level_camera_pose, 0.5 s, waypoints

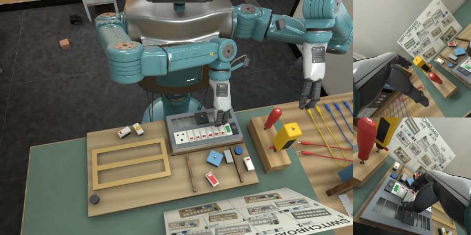R 146 724 448, 0 100 0, -1 0 -100, 39, tips 15 19 124, 21 74 125, 4 74 125. L 347 575 445, 0 100 0, -9 0 100, 96, tips 15 12 123, 21 -106 124, 4 -106 125. Camera 854, 0 86 52, 100 0 0
R537681362500600500499500400039t500500500i500500500m500500500 L587644361500600500491500600096t500500500i500500500m500500500

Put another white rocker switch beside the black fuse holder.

R548686372500600500519500402024t502524494i500485497m500492498
